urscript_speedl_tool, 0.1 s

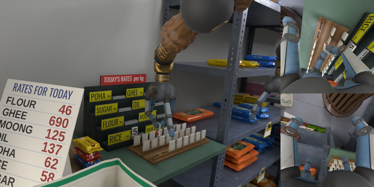R 604 255 927, 0 100 0, -98 0 -19, 195, tips 0 -110 179, 109 0 179, 0 109 179, -109 0 179. L 99 307 890, 1 100 0, -96 1 -29, 3, tips 0 11 179, 131 0 170, 0 -11 180, -127 0 172. Base. Camera 436, 1 20 98, 100 -7 0

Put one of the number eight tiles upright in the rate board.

speedl(in_tool([0.000, 0.000, 0.000, 0.00, 0.00, 0.00]), a=5) # right
rq_move(0) # right
set_thumb([0.000, 0.000, 0.000]) # right
set_index([0.000, 0.000, 0.000]) # right
set_middle([0.000, 0.000, 0.000]) # right
set_ring([0.000, 0.000, 0.000]) # right
speedl(in_tool([-0.064, 0.005, -0.020, 0.01, 0.00, -1.59]), a=5) # left
rq_move(255) # left
set_thumb([0.000, 0.000, 0.000]) # left
set_index([0.000, 0.000, 0.000]) # left
set_middle([0.000, 0.000, 0.000]) # left
set_ring([0.027, 0.000, 0.010]) # left
set_base([0.000, 0.000, 0.00])
